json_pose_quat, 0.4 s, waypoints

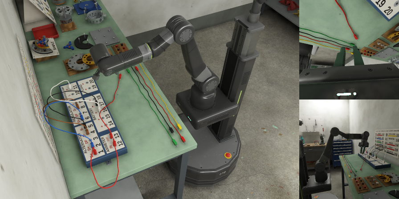R 540 -120 155, -33 -37 -87, 63 -77 9, 19. Base. Camera 826 958 1146, -27 -62 -74, -91 42 -1
{"arm": {"position": [0.540, -0.120, 0.155], "rotation": [0.128, 0.914, 0.312, -0.224], "gripper": 0.019}, "base": [0.000, 0.000, 0.000]}

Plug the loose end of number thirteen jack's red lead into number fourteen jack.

{"arm": {"position": [0.531, -0.165, 0.080], "rotation": [0.149, 0.852, 0.359, -0.351]}}
